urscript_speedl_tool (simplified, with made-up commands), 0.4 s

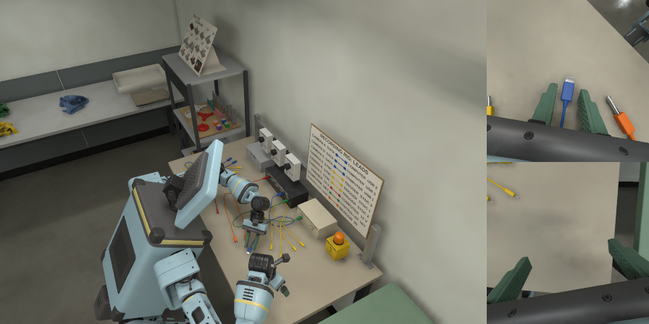R 72 1162 695, 26 94 23, 66 0 -75, 110. L -24 1290 963, -26 76 -59, -91 0 41, 31. Base. Camera 1310, -3 63 78, 100 4 0

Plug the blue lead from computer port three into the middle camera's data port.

right: speedl(in_tool([0.000, 0.000, 0.000, 0.00, 0.00, 0.00]), a=5)
right: rq_move(0)
left: speedl(in_tool([-0.005, 0.000, 0.017, 0.00, 0.00, 0.00]), a=5)
left: rq_move(184)
set_base([0.000, 0.000, 0.000])
